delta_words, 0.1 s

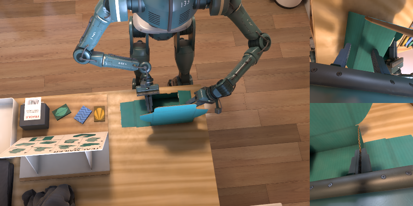R 7 1515 550, 12 48 -87, -99 1 -14, 3. L 215 1483 567, -58 81 -8, -80 -59 -11, 49. Base. Camera 2323, 2 93 36, 100 -2 0

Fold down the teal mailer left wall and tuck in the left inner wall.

R right 2 away 1 tipaway 0 close 3 L left 7 down 12 near 2 tipnear 4 ccw 3 tipright 17 open 1 B500500500
